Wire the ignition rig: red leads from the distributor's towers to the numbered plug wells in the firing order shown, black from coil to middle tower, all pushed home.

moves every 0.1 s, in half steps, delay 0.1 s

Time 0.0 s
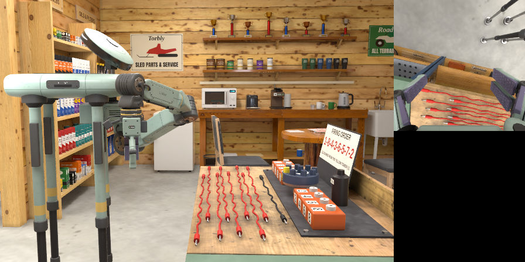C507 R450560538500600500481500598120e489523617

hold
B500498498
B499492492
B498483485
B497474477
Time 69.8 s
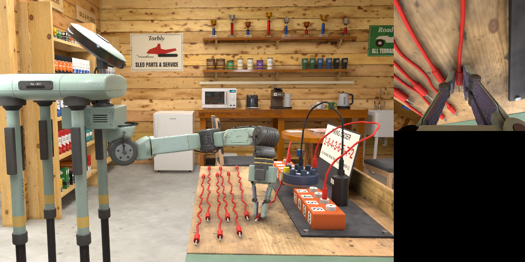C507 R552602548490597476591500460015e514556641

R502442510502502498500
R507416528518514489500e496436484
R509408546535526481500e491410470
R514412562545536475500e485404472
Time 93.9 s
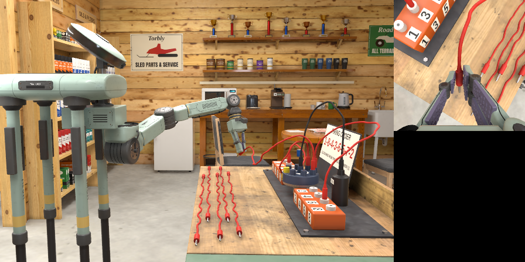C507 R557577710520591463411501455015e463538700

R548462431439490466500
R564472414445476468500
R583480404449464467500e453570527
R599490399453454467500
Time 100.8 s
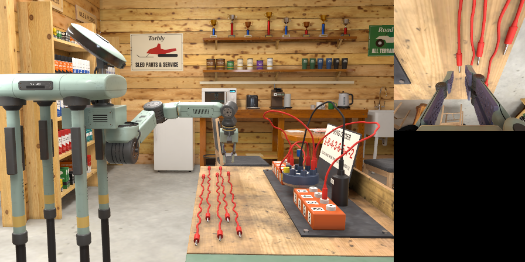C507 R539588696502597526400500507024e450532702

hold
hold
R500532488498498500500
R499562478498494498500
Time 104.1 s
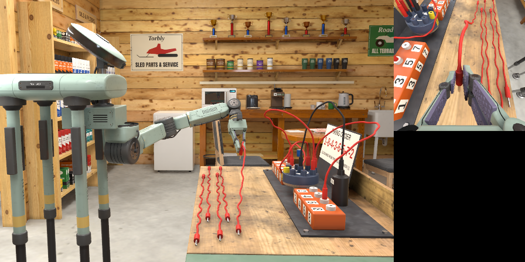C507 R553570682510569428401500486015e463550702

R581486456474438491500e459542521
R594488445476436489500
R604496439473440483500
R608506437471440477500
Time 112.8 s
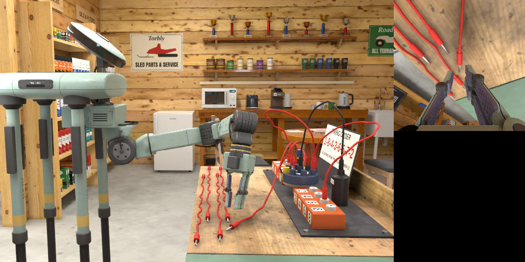C507 R528588527485597479583500445024e516547625

hold
R508532512500502498500
R517562524500504498500
R515566520
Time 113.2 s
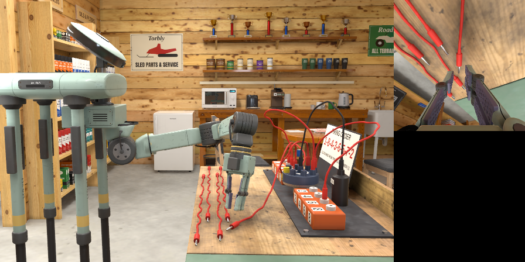C507 R529590527486597478583500444024e516549626

R506548508e500522514
R500530500
R500518500
R500508500
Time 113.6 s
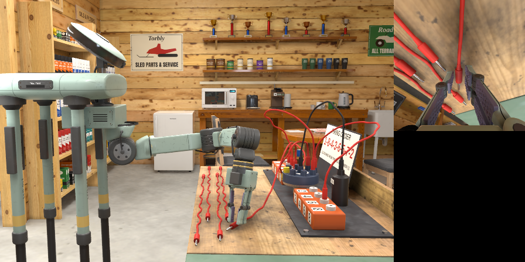C507 R531600530486597478582499443024e516554629

hold
hold
R500500500500500500476
hold
hold
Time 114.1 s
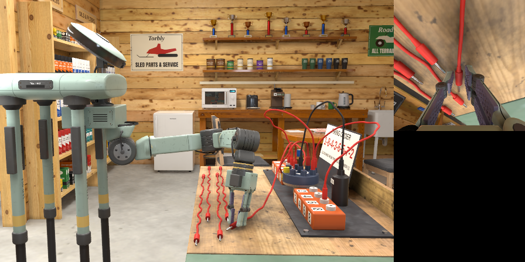C507 R531602530486597479582500443024e516555629

hold
hold
hold
hold
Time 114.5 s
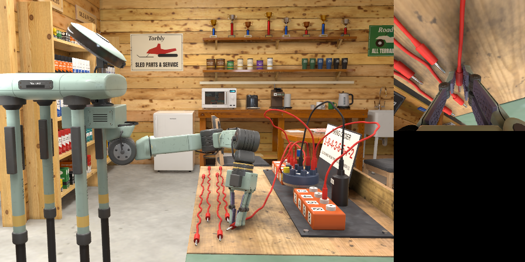C507 R531602530486597479582500443015e516555629

hold
R500494500
R502470502
R504440508502504498500
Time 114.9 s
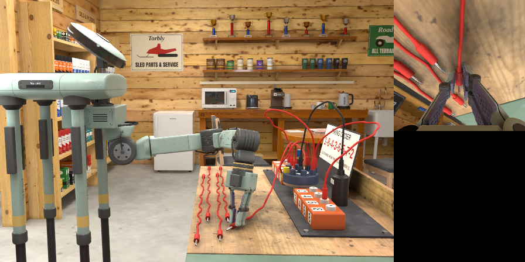C507 R531601530486597479582500443015e516555629

R511410524510520492500e494442488
R517392542518540485500e489422480
R530392563523554477500e484418490
R538404581525560473500e480428511
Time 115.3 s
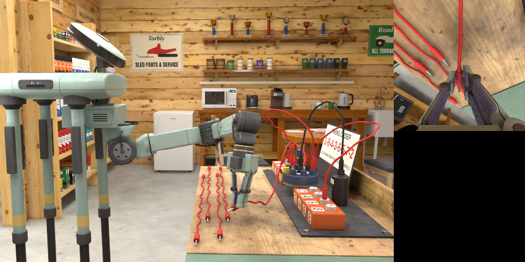C507 R532588533488598483577499436015e515545628

R549424603525558467500e477440541
R557436614523556461500e474448567
R559452616521554453500e469460591
R555464606517550449500e463472601
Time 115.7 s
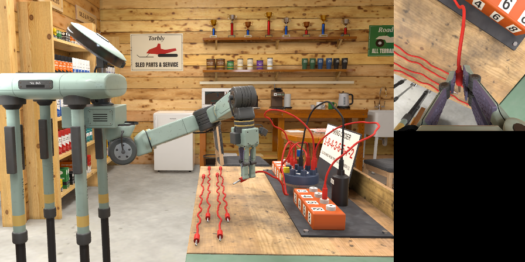C507 R542568554510599503541499409015e511532635

R553474594514546446500e459486605
R555476586510542444500e453500613
R556478578506534440500e447510614
R560482576502524436500e443522612
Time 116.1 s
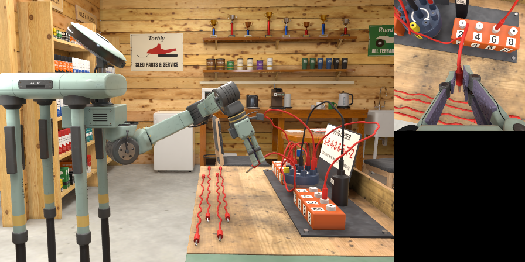C507 R554562574547588503508500400015e502529657

R570484576500508430500e447528596
R582488570500492432500
R598500555502478434500
R607508541504468440500
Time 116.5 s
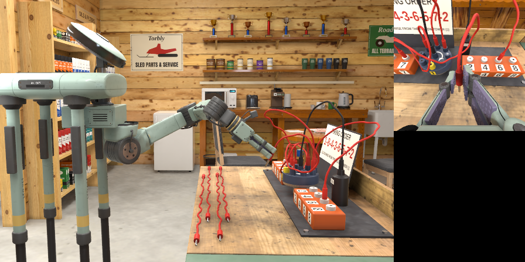C507 R568558589582557500500500400015e492533675

R611512529505468452500
R607510523503476468500
R589508519502486484500
R564504514
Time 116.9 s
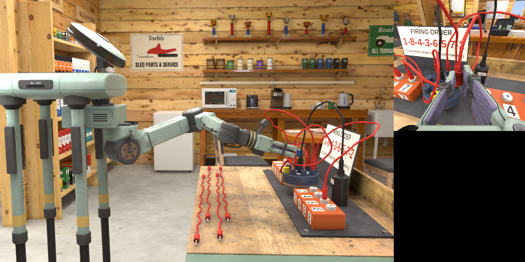C507 R589560596594527518519501402015e499538669

R534500507
hold
hold
hold
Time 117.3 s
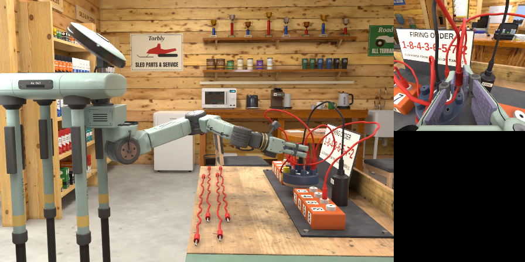C507 R598561598595525520521500402015e501540667

hold
R500512502
R500524502
R500530500
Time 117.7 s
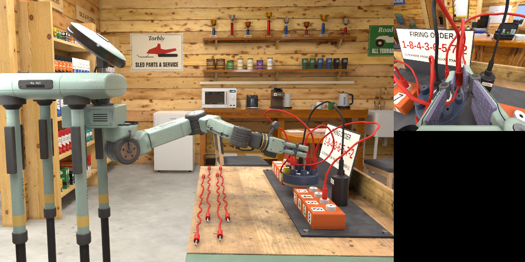C507 R598561598595525520521500402015e501540667

R500524500
R500514500
hold
hold
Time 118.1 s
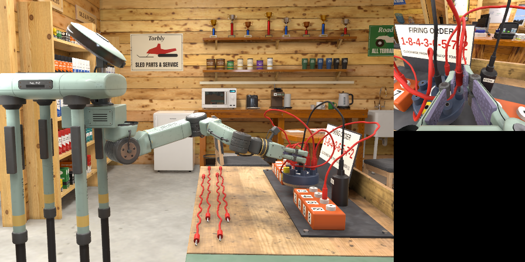C507 R598566598595525521521500402015e502543667

hold
R502516500e502502498
R502532500
R502542500
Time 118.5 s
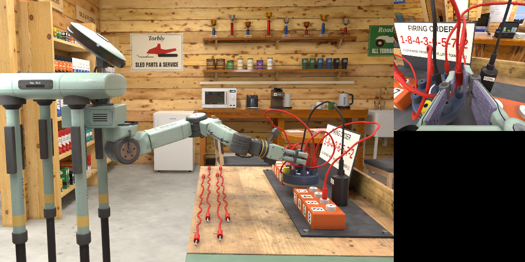C507 R598568598595525521521500402015e502543667

R500548500
R502550500
R502548500
R502540500
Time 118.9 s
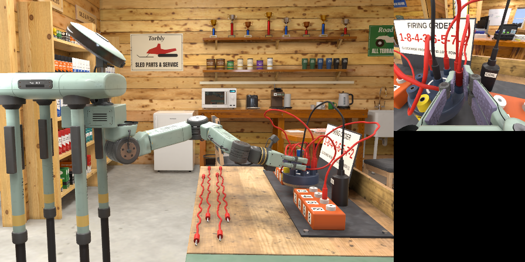C507 R598572598595522521521500402015e503546667

hold
R502532500
R502520500
R502508500
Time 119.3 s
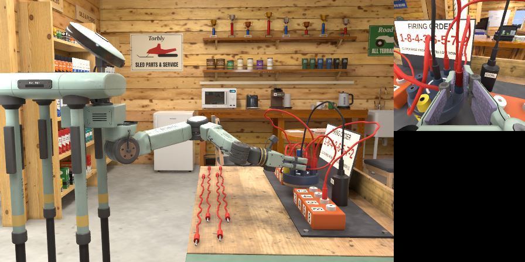C507 R598573598596521521521500402015e503547667

R502496500
R502494500
hold
hold
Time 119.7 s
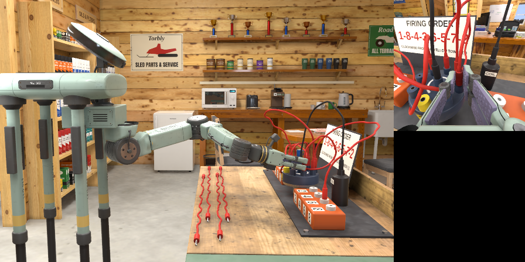C507 R598572598595525521521500402015e502546667

R502496500500500498510
R502496500500500498509
hold
R500500500
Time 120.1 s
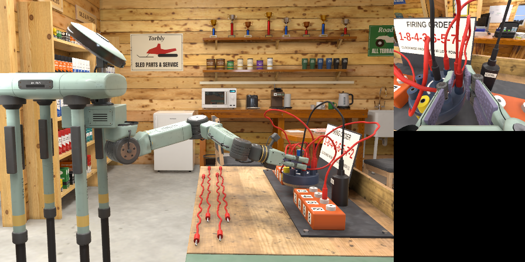C507 R598572598595525521521500402024e502545667

R486496496
R462490491
R430480484498502504500e486476512
R403470479496508510500e475466525
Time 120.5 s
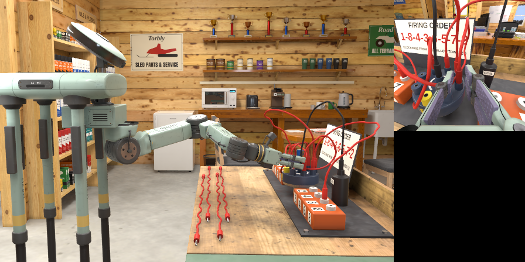C507 R593570597595525520521500402024e502545668

R387464475497518524500
R381466477497528540500
R377474480496528554500
R376486486496518562500
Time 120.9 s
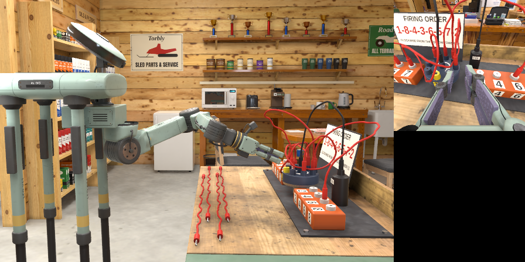C507 R570564592590544506507500400024e495538675

R384498491496502564500
R392506497496484562500e505466476
R400508501494468558500e515466464
R408510501492456552500e521474459
